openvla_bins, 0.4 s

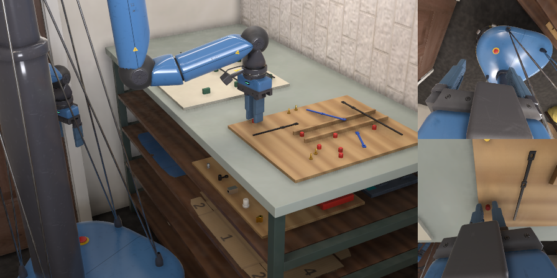R 129 -65 1628, 4 89 46, 59 35 -73, 22. L -472 -2 1942, 4 89 46, 79 26 -56, 94. Base. Camera 1508, -4 -89 -46

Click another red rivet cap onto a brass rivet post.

128 130 129 128 128 128 1 128 128 128 128 128 128 255 128 128 128
